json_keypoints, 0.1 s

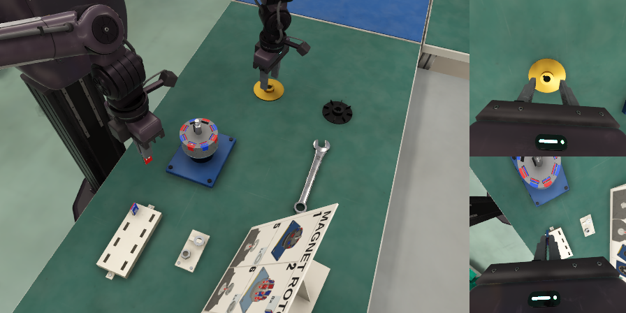R 384 -96 184, 0 -1 -100, 99 -11 0, 4. L 398 352 45, 0 0 -100, 4 -100 0, 48. Base. Camera 812 -339 812, -35 45 -82, 80 61 -1
{"right": {"points": [383.6, -94.5, 303.7, 371.4, -94.5, 183.7, 395.6, -97.1, 183.7]}, "left": {"points": [398.0, 351.7, 165.0, 399.6, 317.7, 45.0, 396.9, 385.8, 45.0]}, "base": [0.0, 0.0, 0.000]}

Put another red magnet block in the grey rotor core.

{"right": {"points": [376.0, -32.2, 311.1, 366.1, -29.9, 191.1, 385.9, -35.3, 191.1]}, "left": {"points": [398.0, 351.6, 165.3, 399.7, 317.6, 45.3, 396.9, 385.7, 45.3]}, "base": [-0.1, -0.2, 0.000]}
